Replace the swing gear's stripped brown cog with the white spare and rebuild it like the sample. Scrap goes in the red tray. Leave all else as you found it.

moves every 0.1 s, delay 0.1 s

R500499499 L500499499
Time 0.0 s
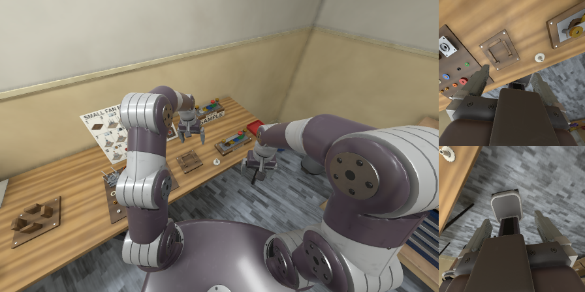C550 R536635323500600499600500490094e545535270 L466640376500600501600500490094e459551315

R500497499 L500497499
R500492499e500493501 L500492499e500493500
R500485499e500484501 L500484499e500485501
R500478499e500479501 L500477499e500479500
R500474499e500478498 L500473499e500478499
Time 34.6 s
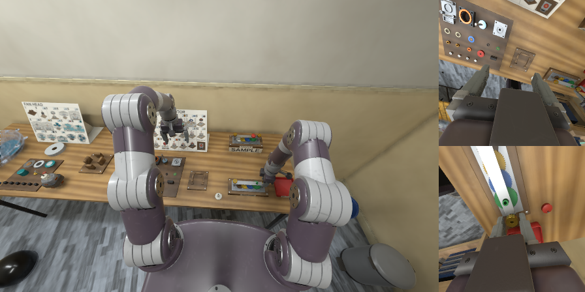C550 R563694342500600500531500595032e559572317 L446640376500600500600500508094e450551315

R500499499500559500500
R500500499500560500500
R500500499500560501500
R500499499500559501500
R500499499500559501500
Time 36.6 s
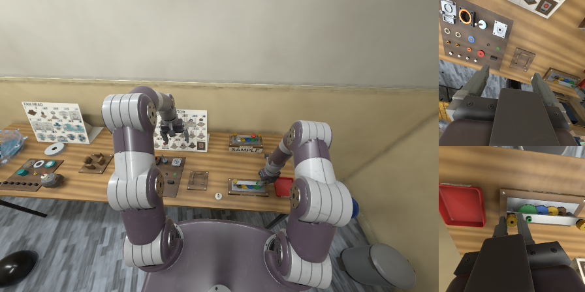C550 R563694342500600500404500474024e559572316 L446640376500600500600500508094e450551315

R500499499500441499500
R500499499500440499500
R500498499500440499500
R500498499500440499500
R500498499500440500500
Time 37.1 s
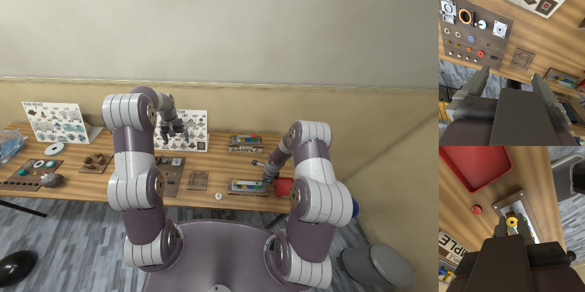C550 R563694342500600500465500406024e559572316 L446640376500600500600500508094e450551315

R500498499500441500500
R500498499500440499500
R500498499500440499500
R500498499500440500500
R500498499500441500500
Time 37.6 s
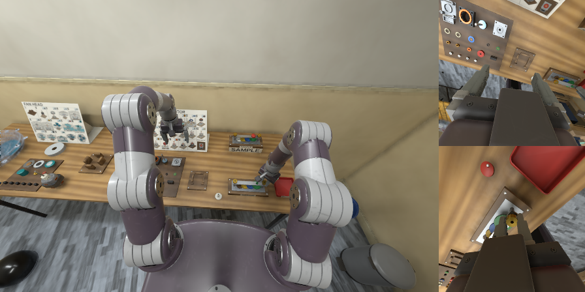C550 R563694342500600500569500428024e559572316 L446640376500600500600500508094e450551314

R500498499500441499500
R500498499500441499500
R500497499500440499500
R500497499500440499500
R500497499501441499500
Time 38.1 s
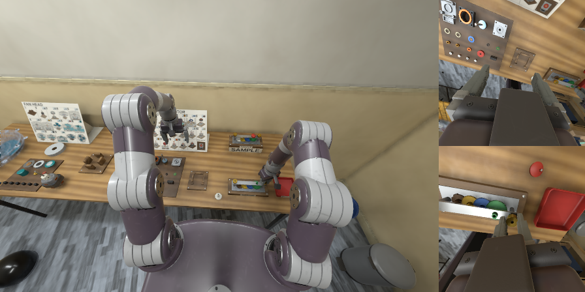C550 R563694342500600500592500540024e559572316 L445640376500600500600500508094e450551314

R500497499501441499500
R500497499500440499500
R500497499500440499500
R500497499501440499500
R500497499501440500500
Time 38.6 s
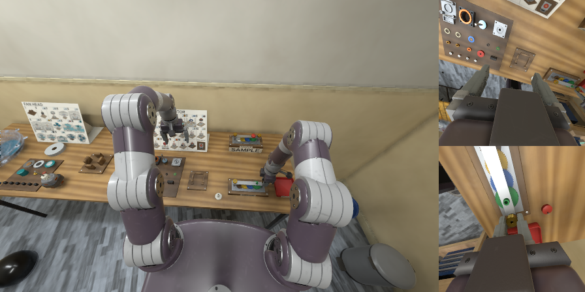C550 R563694342500600500506500600024e559572316 L446640376500600500600500508094e450551314

R500497499500441500500
R500499499500440499500
R500499499500444499500
R500499499500465500500
hold
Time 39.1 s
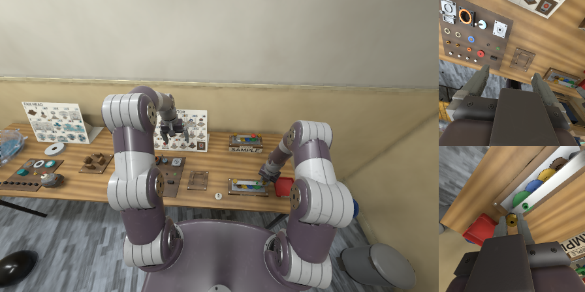C550 R563693342500600500414500551024e559571316 L446640376500600500600500508094e450551315

hold
hold
R500491500500503500500
R502484503500508500500
R510487513500517500500
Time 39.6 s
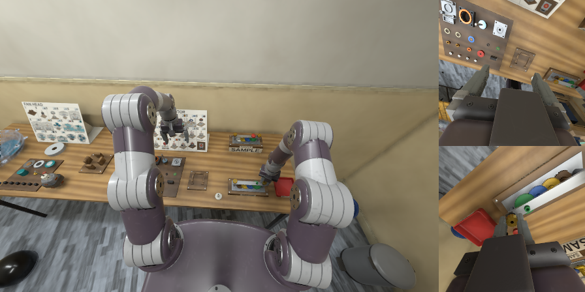C550 R563692343500600500410500543024e559570315 L446640376500600500600500508094e450551315

R519496525500525500500
R525506534500528500500
R527513537501529500500
R528518537501529500500
R526521535501529500500
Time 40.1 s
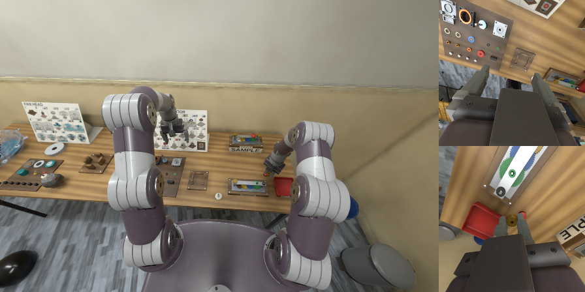C550 R573692356499600499436500577024e564576319 L446640376500600501600500508094e450551315

R524526532501529499500
R522530529501528499500
R516532522501529499500
R510530513501528499500
R505522506502520499500
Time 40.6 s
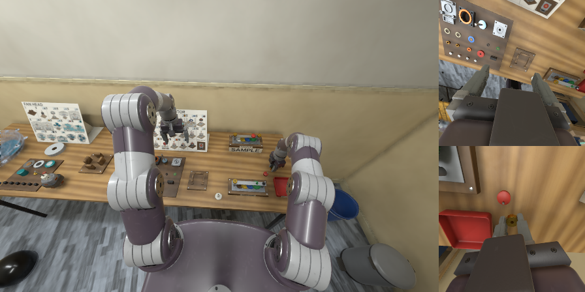C550 R585707373499600499485501599024e571599327 L445640376500600501600500508094e450550314

R501514501501512500500
R499506499501506500500
hold
hold
hold
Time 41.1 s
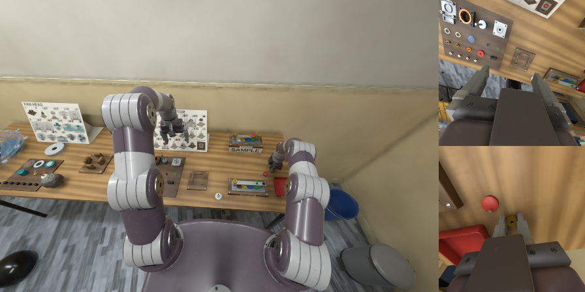C550 R587714375500600501507499600024e572606328 L446640376500600501600500508094e450551314

R500500499500500500510
hold
hold
hold
R499493499
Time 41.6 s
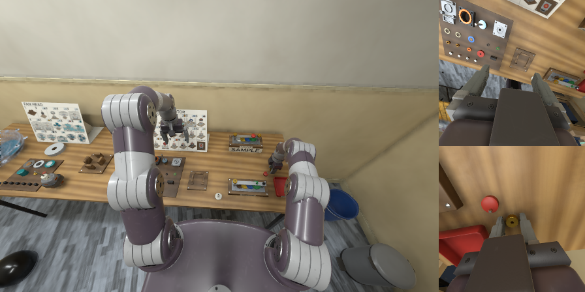C550 R587714374500600500507500600034e572606328 L446640376500600500600500508094e450551314

R499482499
R495472497500512500500
R486467493500532501500
R476468488500547501500
R467472484499552501500
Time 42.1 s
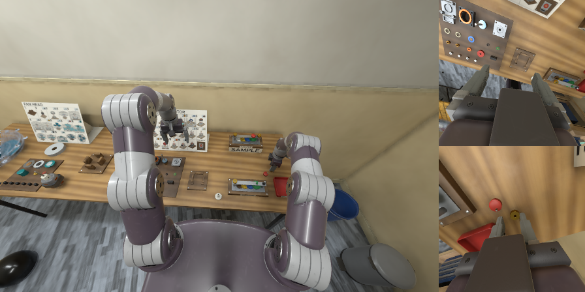C550 R584704373500600501528499596034e570596327 L445640376500600500600500508094e450551314

R462476481499553501500
R459480480499553501500
R458483480499553501500
R457485479499553501500
R457487479500552501500
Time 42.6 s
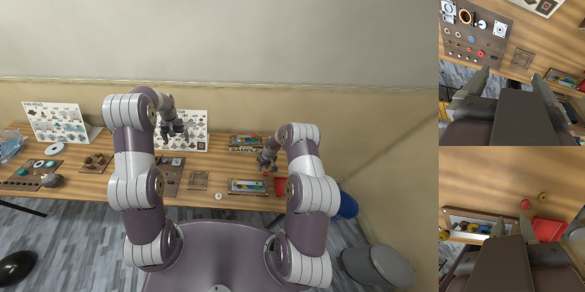C550 R565692365501600501595499532034e558579322 L446640376500600500600500508094e450551314

R457488479500552501500
R457489479500553502500
R457491479499552502500
R456493479499552502500
R456494478499553501500
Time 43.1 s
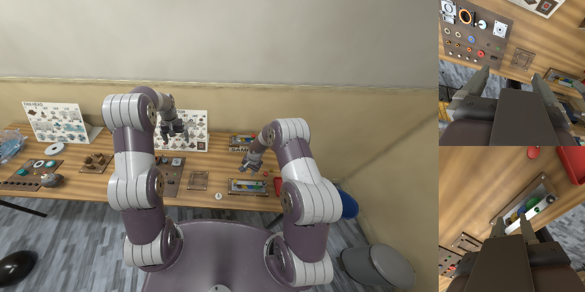C550 R540686353500600501574500432034e544570317 L446640376500600500600500508094e450551315

R459498479500553501500
R464503482500552501500
R475510487500542501500
R488521493499523501500
R497523498500508501500
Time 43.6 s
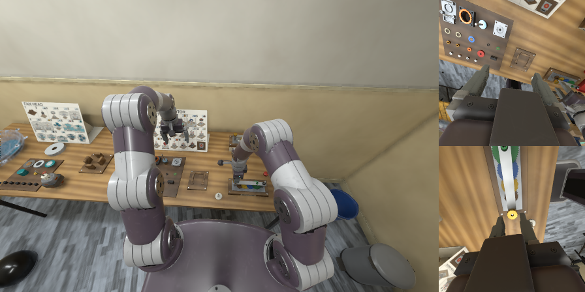C550 R522688345501600500497500400034e532568313 L446640376500600500600500508094e450551315

R500518499
R501510499
R501504499
hold
hold
